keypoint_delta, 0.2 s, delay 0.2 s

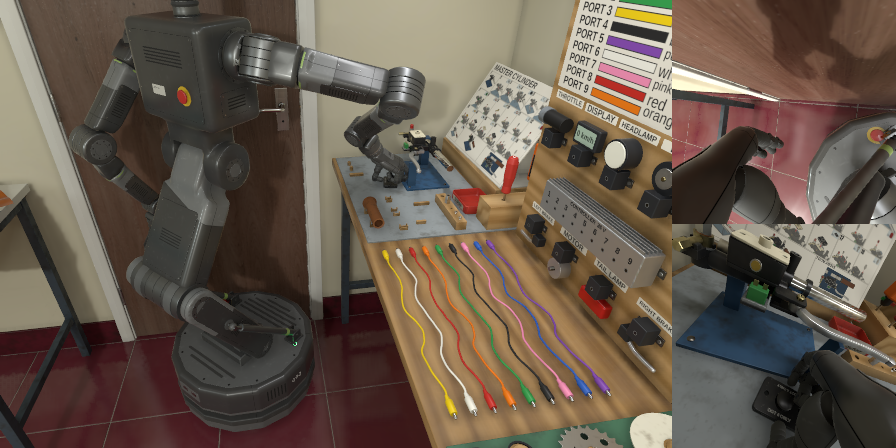R 175 655 1284, 2 98 17, 99 0 -10, 29, tips 16 16 107, 16 77 108, 7 43 75, -10 40 66, -21 39 59. L -603 952 1264, 38 83 -41, 71 -54 -45, 96, tips 15 12 123, 21 -106 124, 4 -106 125, -13 -107 122, -28 -104 102. Base. Camera 1484, 0 54 84, 100 0 0

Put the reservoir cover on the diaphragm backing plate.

R501502501504499499495499500t500503500i500496500m500500500r500500500l500500500 L500500500i500500500m500500500 B500500500
